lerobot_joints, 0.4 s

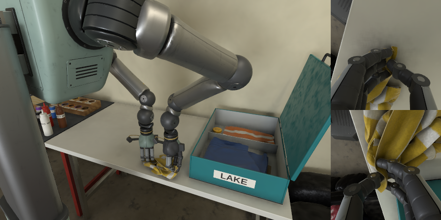R joints 66 29 -116 100 -58 -30 148, 375 -160 48, 2 -7 -100, 98 17 1, 0, tips 0 -8 145, 23 -6 144, 0 8 149, -23 -3 144. L joints 65 5 -121 81 -53 -19 24, 380 -2 19, -1 -2 -100, 79 62 -2, 0, tips 0 10 145, 23 1 144, 0 -6 147, -23 2 144. Torso joints 919. Base. Camera -212 -578 648, 72 56 -41, 61 -79 -1
{"right_j1.pos": 65.5, "right_j2.pos": 29.4, "right_j3.pos": -116.3, "right_j4.pos": 99.5, "right_j5.pos": -57.9, "right_j6.pos": -29.6, "right_j7.pos": 148.2, "right_grip.pos": 0, "right_thumb_x.pos": 0.0, "right_thumb_y.pos": -8.4, "right_thumb_z.pos": 145.0, "right_index_x.pos": 23.0, "right_index_y.pos": -5.8, "right_index_z.pos": 143.9, "right_middle_x.pos": 0.0, "right_middle_y.pos": 7.6, "right_middle_z.pos": 149.0, "right_ring_x.pos": -23.0, "right_ring_y.pos": -3.2, "right_ring_z.pos": 143.8, "left_j1.pos": 65.0, "left_j2.pos": 4.8, "left_j3.pos": -120.8, "left_j4.pos": 80.9, "left_j5.pos": -52.6, "left_j6.pos": -18.8, "left_j7.pos": 24.5, "left_grip.pos": 0, "left_thumb_x.pos": 0.0, "left_thumb_y.pos": 10.5, "left_thumb_z.pos": 144.5, "left_index_x.pos": 23.0, "left_index_y.pos": 1.4, "left_index_z.pos": 143.8, "left_middle_x.pos": 0.0, "left_middle_y.pos": -6.3, "left_middle_z.pos": 147.1, "left_ring_x.pos": -23.0, "left_ring_y.pos": 1.9, "left_ring_z.pos": 144.1, "t1.pos": 918.8, "forward.pos": 0.0, "left.pos": 0.0, "turn_left.pos": 0.0}

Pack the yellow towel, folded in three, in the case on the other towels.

{"right_j1.pos": 66.0, "right_j2.pos": 30.0, "right_j3.pos": -115.8, "right_j4.pos": 100.6, "right_j5.pos": -58.3, "right_j6.pos": -29.4, "right_j7.pos": 148.9, "right_grip.pos": 0, "right_thumb_x.pos": 0.0, "right_thumb_y.pos": 5.1, "right_thumb_z.pos": 138.2, "right_index_x.pos": 23.0, "right_index_y.pos": -7.0, "right_index_z.pos": 143.7, "right_middle_x.pos": 0.0, "right_middle_y.pos": -6.5, "right_middle_z.pos": 143.2, "right_ring_x.pos": -23.0, "right_ring_y.pos": -3.6, "right_ring_z.pos": 143.6, "left_j1.pos": 66.6, "left_j2.pos": 5.1, "left_j3.pos": -121.8, "left_j4.pos": 83.0, "left_j5.pos": -52.5, "left_j6.pos": -18.4, "left_j7.pos": 25.2, "left_grip.pos": 0, "left_thumb_x.pos": 0.0, "left_thumb_y.pos": -0.6, "left_thumb_z.pos": 139.5, "left_index_x.pos": 23.0, "left_index_y.pos": 1.6, "left_index_z.pos": 143.4, "left_middle_x.pos": 0.0, "left_middle_y.pos": 3.7, "left_middle_z.pos": 143.9, "left_ring_x.pos": -23.0, "left_ring_y.pos": 2.6, "left_ring_z.pos": 143.7, "t1.pos": 919.2, "forward.pos": 0.0, "left.pos": 0.0, "turn_left.pos": 0.0}
